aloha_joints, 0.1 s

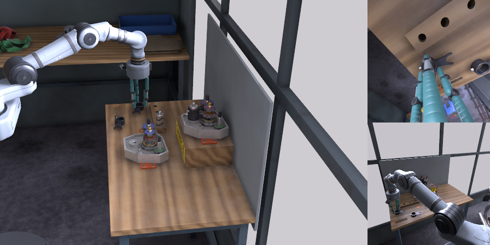R joints -37 14 63 51 -22 79 -10, 645 288 31, 0 0 -100, 18 -98 0, 43. Torso joints 759. Base. Camera 519 -1633 1020, 15 86 -49, 99 -16 2
[-0.641, 0.242, 1.094, 0.886, -0.386, 1.373, -0.171, 0.34, 0.759, 0.000, 0.000, 0.000]

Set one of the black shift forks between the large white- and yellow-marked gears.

[-0.641, 0.242, 1.094, 0.886, -0.387, 1.373, -0.171, 0.27, 0.759, 0.000, 0.000, 0.000]
